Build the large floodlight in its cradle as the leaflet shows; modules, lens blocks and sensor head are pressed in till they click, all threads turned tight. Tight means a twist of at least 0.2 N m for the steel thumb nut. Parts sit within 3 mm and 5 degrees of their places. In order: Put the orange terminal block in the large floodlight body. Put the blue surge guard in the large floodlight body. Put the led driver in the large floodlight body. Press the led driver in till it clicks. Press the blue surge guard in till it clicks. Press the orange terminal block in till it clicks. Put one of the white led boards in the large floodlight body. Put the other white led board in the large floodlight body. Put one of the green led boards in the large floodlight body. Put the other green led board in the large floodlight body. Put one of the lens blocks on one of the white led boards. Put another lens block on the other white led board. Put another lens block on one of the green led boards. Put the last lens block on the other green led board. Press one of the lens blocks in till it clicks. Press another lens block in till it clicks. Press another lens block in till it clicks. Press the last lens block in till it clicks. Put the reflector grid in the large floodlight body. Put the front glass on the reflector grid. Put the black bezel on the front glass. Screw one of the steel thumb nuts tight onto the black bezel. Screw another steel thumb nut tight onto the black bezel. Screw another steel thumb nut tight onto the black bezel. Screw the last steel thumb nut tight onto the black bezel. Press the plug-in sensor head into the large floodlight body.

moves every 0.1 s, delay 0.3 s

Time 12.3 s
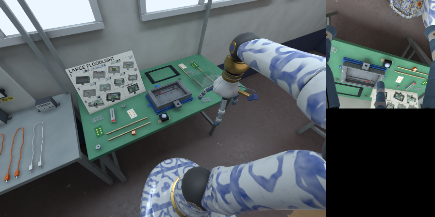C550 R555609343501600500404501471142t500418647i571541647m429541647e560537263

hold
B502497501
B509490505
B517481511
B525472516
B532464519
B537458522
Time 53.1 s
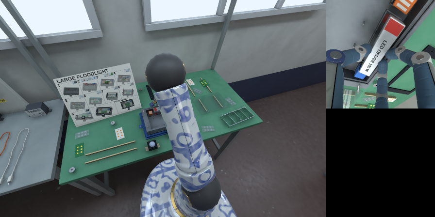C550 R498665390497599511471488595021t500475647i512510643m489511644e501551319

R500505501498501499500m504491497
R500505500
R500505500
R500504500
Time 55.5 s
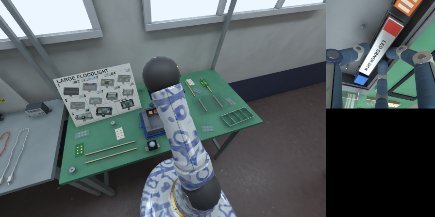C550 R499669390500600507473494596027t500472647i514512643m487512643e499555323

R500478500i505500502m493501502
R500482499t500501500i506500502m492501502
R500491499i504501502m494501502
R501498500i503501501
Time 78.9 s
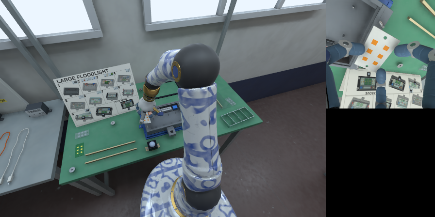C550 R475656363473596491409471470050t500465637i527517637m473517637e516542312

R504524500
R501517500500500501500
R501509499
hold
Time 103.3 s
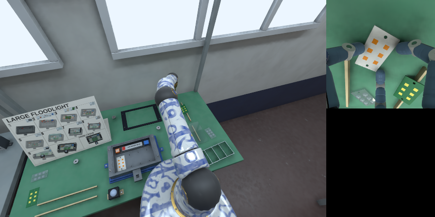C550 R513700425499600500600501499054t500465639i529517639m469517639e503604351

R500505500t500503499i498499498
R500507500
Rt500504498m503498498
Ri499498498
hold
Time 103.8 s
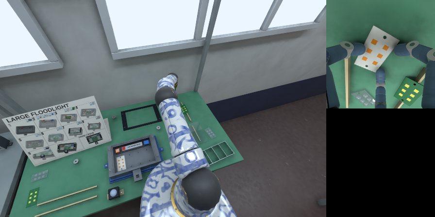C550 R513701425498600500600502499050t500465638i527516638m472517637e503604351

hold
R501496500
R501487500
R499473497501499499500t500504499i500497499m501497499
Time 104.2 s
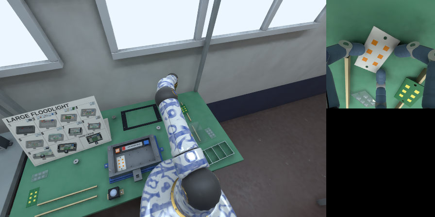C550 R513701425498600500600502499051t500465636i526517636m472517636e503605351

R497463491501499498500i500498499m501498499
R492461477501498497500e475459481
R487463463500497496500
R483471451501496495500
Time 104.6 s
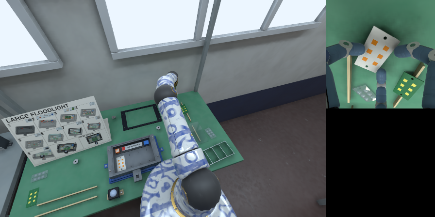C550 R513695424499600500600501500049t500465637i526517636m474517636e501599350

R481481444501496494500
R480488441500496494500
R479491441500496494500
R479492440500495493500
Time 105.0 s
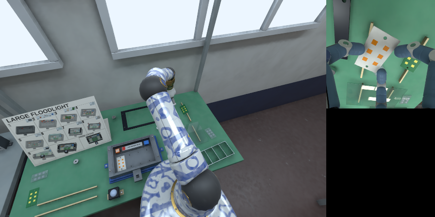C550 R508680409504600503600496504050t500464637i526517636m474517636e489579337

R480493440499495493500
R479493440499495493500
R479493440500495493500
R478493439500495492500e482489442
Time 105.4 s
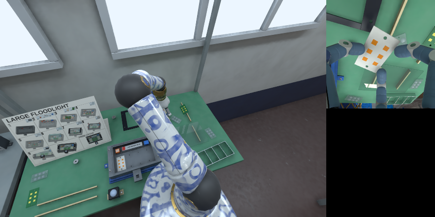C550 R500676384513599505598487511050t500464637i526517636m474517636e478564317

R478493440499495493500e485493441
R478495440499495493500e490494442
R479498440499496494500e494497444
R481508445499497495500e493504453
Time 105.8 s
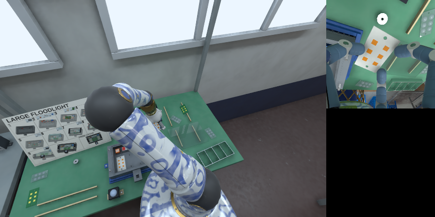C550 R491672358522597508595477519050t500464637i526517636m474517636e471556293

R484519454499497495500e490511466
R489527470499498496500
R494530485499499498500m499498500
R497527494499499499500
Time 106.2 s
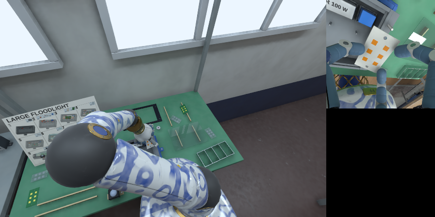C550 R483672333530595509591468525050t500464637i526517636m474517636e468555270

R499519498
R501510500
hold
hold
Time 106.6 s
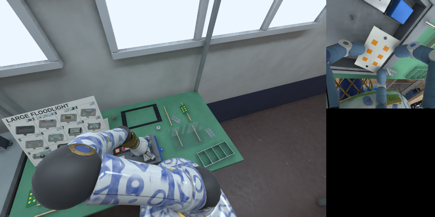C550 R480684324535593510589464528050t500464637i526517636m474517636e461562266

hold
hold
R500500500
R502501500
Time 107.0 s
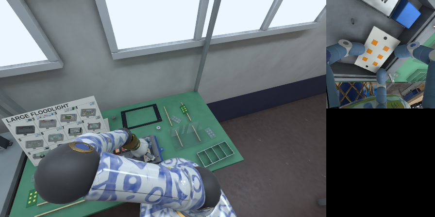C550 R480687324534593509589464528050t500464637i526517636m474517636e460563268

R503503501
R503504501
R501505500
R501504500
hold
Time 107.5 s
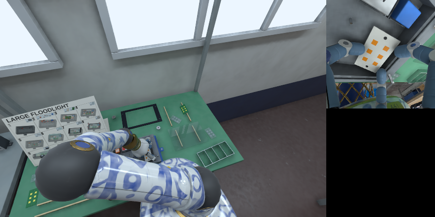C550 R481688324534594509589465528050t500464637i526517636m474517636e460564269

R500500500
hold
hold
Rt500502499i500499500m500499500
Rt500501500i500499500m500499500
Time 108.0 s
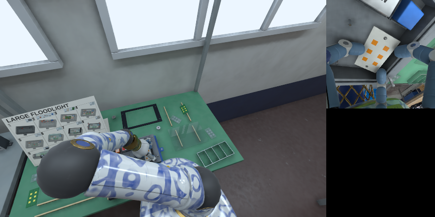C550 R481689324534594509589465528050t500464637i526517636m474517636e459564270

Rt500499501i501500501m499500501
Rt500498502i502501502m498501502
Rt500497503i502501503m498501503
Rt500498502m499501502
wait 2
Rt500497500
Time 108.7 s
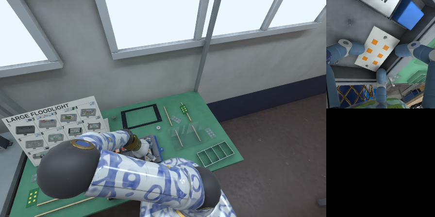C550 R481689324534594509589465528053t500464639i528518637m472518638e459564270

R501500500t500496501
R500498500t500495501
R500495500i500501500
R500491500
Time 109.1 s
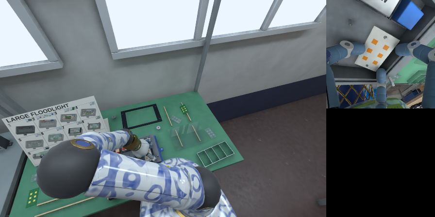C550 R481689324534594509589465528052t500465639i528518639m472518638e459564270

R500486500t500501500i502500500m498500500
R500486500i503500500m497501500
R500491500t500502499
Rt500502499m498501500
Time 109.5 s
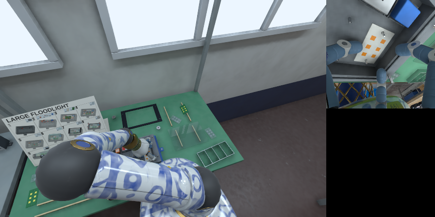C550 R481687324534594509589465528056t500460640i528518639m472518639e461563268

R500499500i501500500
Ri501500500m499500500
hold
hold
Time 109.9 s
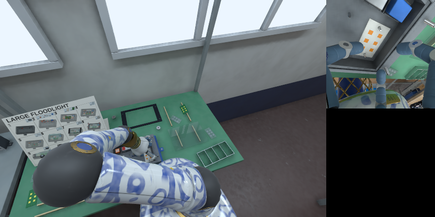C550 R481683324534594509589465528057t500462639i531518639m469519639e463560267

R500492500t500498502i502501502m498501502
R501481501
R505471506500500499500
R510467514
R520475530501500498500
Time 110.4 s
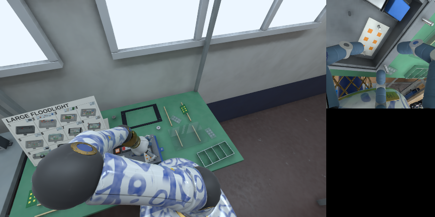C550 R481680324534594509589465528060t500462640i533519640m467519640e463560266

R529486544
R533498550501501497500
R534507551501500497500
R535511552502500497500
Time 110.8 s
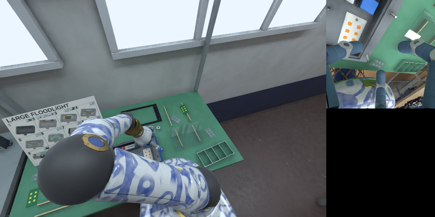C550 R487668334535593510589463528062t500461641i534519641m466520641e469554267

R535512552502500497500
R534511551
R534511551501500498500
R535512551502500497500
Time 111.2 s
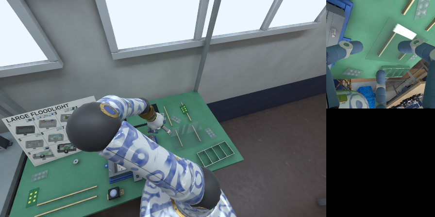C550 R502671355539592510588460527062t500461641i534519641m466520641e467558287

R534513551502499497500
R534512552502499498500
R534512551502500498500
R532512548
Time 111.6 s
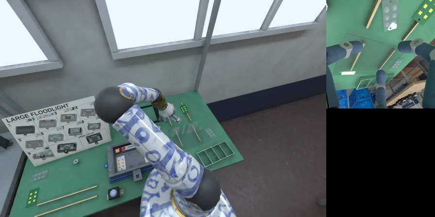C550 R517677378542590511586456526062t500461641i534519641m466520641e469567309

R529511545501499499500
R524509538501499499500
R519508530
R515506523
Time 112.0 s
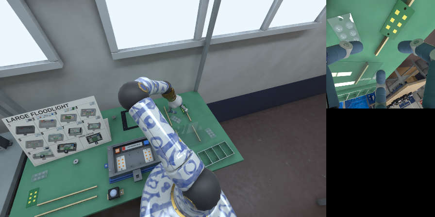C550 R531682399544589511585454525062t500461641i534519641m466520641e477578328

R511504517
R505502508
R501500502
hold
